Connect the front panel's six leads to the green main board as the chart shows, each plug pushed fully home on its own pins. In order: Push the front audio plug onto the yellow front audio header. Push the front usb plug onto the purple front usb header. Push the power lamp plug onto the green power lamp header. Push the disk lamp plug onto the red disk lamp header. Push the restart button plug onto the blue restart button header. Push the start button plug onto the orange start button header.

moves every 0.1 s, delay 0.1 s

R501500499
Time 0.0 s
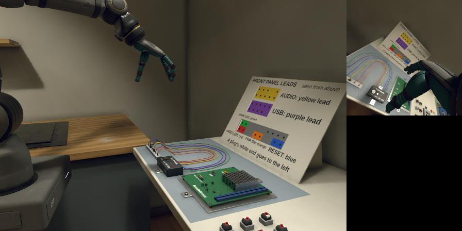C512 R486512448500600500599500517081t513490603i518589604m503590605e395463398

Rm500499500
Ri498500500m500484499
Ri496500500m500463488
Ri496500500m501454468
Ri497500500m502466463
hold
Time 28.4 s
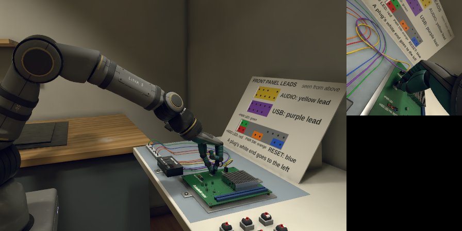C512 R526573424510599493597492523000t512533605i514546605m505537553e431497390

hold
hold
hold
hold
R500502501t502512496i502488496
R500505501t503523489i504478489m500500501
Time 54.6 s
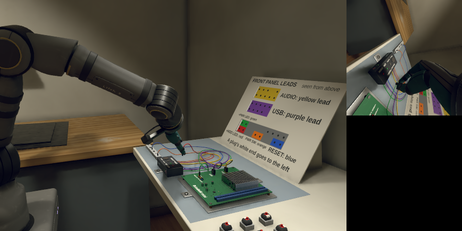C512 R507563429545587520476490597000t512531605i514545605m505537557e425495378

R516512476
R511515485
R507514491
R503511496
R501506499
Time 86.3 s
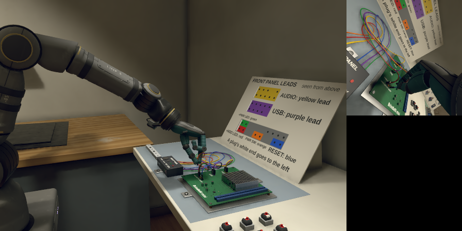C512 R516567419518592466597489523000t513533604i514544605m506538553e419492394

R502508498
hold
hold
R500501500
hold
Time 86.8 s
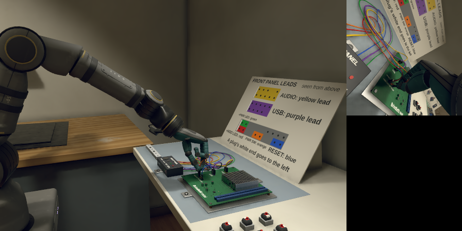C512 R516570418518592466597489523000t513533604i514544605m506538553e420493394

hold
hold
R500501500500501499500
R500502500500503499500
R500504500500503499500
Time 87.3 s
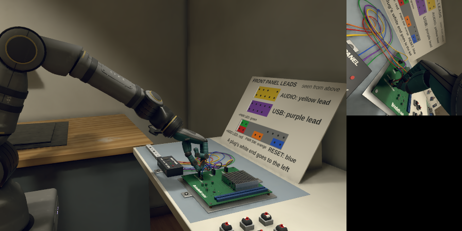C512 R516570419519592466597488522000t513533604i514544605m506538553e420493395

R500505500
R501505499
R502504499
R501504499
hold
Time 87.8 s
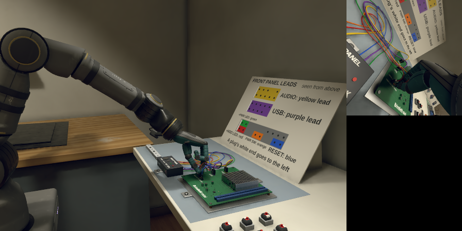C512 R516572418519592466597488520000t513533604i514544605m506538553e421493395

R500502500
R500502500
hold
hold
hold
hold
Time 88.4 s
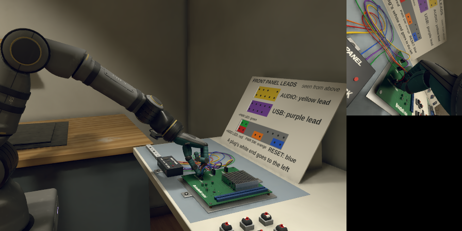C512 R516573418519592466597488520000t513534604i514544605m506538553e422493396

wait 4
R500500499507501503500
R500500498514502505500
R501499497518503507500
R501499497519503507500
R502499497519502507500
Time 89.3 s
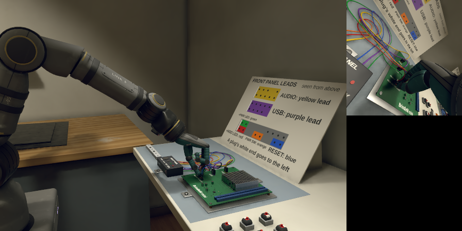C512 R516573418511598484599492515000t512534604i514544605m506538553e421493392

R502499497518502507500t501508497i502490496
R501500498512501505500t501505499i501493498
R500500499506501502500t501504499i501494499m500500501
Rm500500502
Rt501506498m500499503
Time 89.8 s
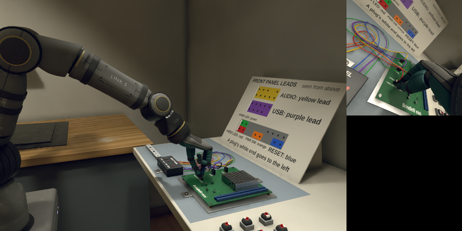C512 R516573418505600501599495512000t512533605i514544606m506538553e422493388

Ri501494498
hold
R500501500
R500503501
R500503501
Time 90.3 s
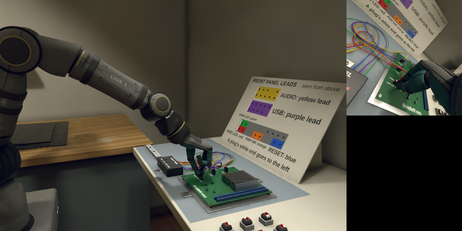C512 R516573418505600501599495512000t512532605i514543605m506537556e422493388

R500503501t501507498i501494498
Rt501508498i501493498
R500503501t501509497i501492497m500501499
R500502500t502511497i502491497m500501498
R500501499i502489496
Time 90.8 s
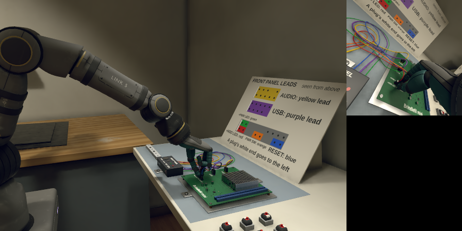C512 R516574419505600501599495512000t511533605i514543606m506537555e423493389

R500500499t503512496i502488495m500500498
hold
hold
Rt502508498i501491497
Rt501498500i500499500
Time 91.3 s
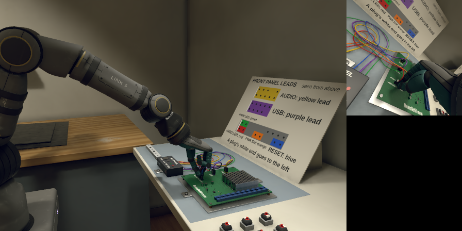C512 R516574418505600501599495512000t511534604i515544606m506537553e423493389

hold
Rt502498500i500499500
Rt502498500
Rt502498499
Rt499497500
Rt498496500
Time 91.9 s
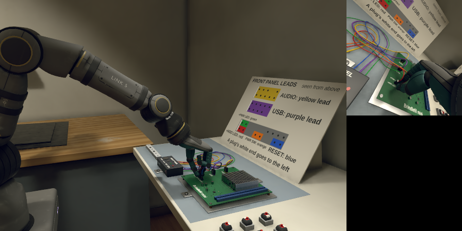C512 R516574418505600501599495512000t513530604i514544606m506537553e423493389

hold
Rt499499500
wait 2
R501498500498500500500
R501496500496500499500
R500495501491500497500
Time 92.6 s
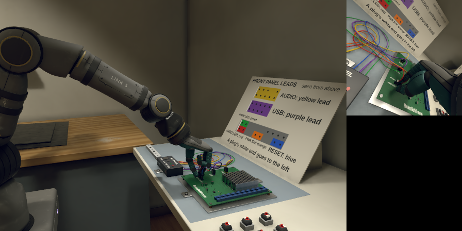C512 R516574418505600500599495512001t511527604i514544606m506537553e423493389

R499493503487499494500
R498492504483500493500
R498491505482500493500
R497491505483500493500
R496490505485500494500
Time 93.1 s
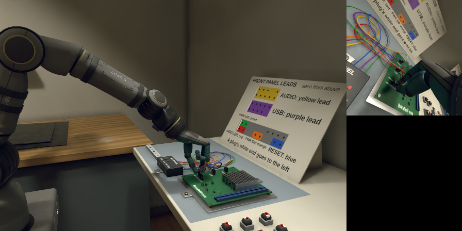C512 R516571419513596477599490514001t511527604i514544606m506537553e420493395

R496491504489500496500t500499500
R497493503493500497500
hold
hold
hold
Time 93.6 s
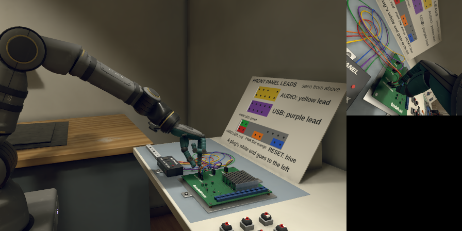C512 R515567420519592464598486516001t511527604i514543605m506537553e419492396

R497491504t502503500i499506500m500500507
R492482508t502497500i498514501
R485473511t501491500i498517500m499501506
R478469511t500485500i499520499m500500504
R467467506t500483500i500519498
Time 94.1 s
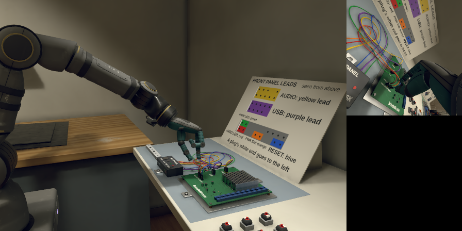C512 R511561423519592464598486516012t513522605i513555607m505538560e414491395

R457468499t500482500i500519499
R452468494t500482500i500518500
R451469492t500482499i500516499
R456472493t500487498i500512498
R464477494e464502488
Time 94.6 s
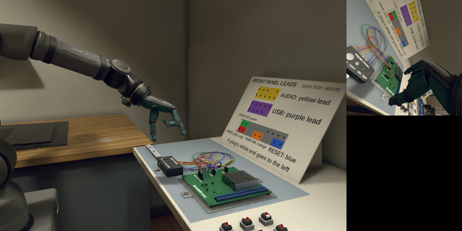C512 R491546423519591465598485516054t512494604i513585605m506537562e393488387

R478486496
hold
hold
R501500500
hold
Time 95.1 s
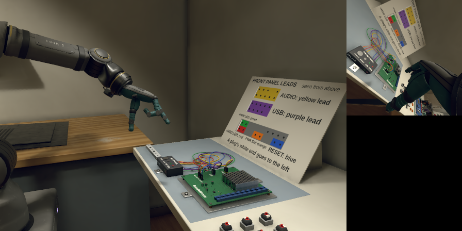C512 R483541422519591464598486516060t512490603i512588604m506537562e387488386

hold
hold
hold
hold
hold
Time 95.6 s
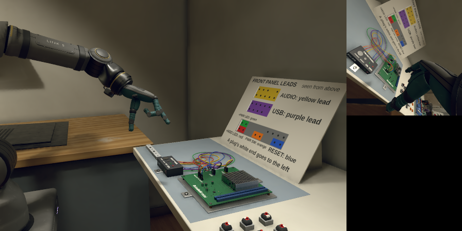C512 R483541422519592464598486516060t512490603i512588604m506537562e387488386

hold
hold
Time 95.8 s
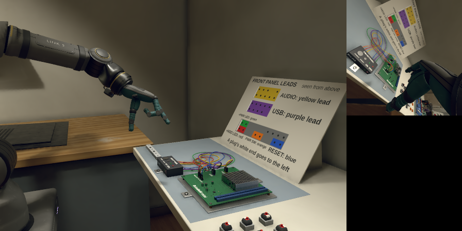C512 R483541422519592464598486516060t512490603i512588604m506537562e387488386

hold
hold
hold
hold
hold
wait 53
done
